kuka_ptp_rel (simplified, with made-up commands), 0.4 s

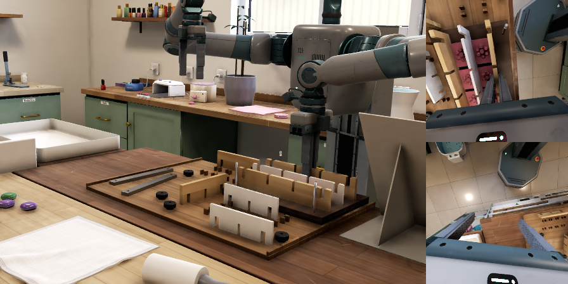R joints 91 45 -60 123 -71 115 -98, 468 -231 274, 0 0 -100, 0 100 0, 128. L joints 113 74 -123 132 -93 78 -14, 417 390 66, -1 1 -100, -94 -33 0, 10. Torso joints 704. Base. Camera 1250 1431 425, -46 -87 -21, -89 46 3

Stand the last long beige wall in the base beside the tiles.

L: PTP_REL {A1 -0.19, A2 -0.06, A3 -0.04, A4 -0.12, A5 -0.08, A6 0.04, A7 -0.01}
L: GRIP(0.0)
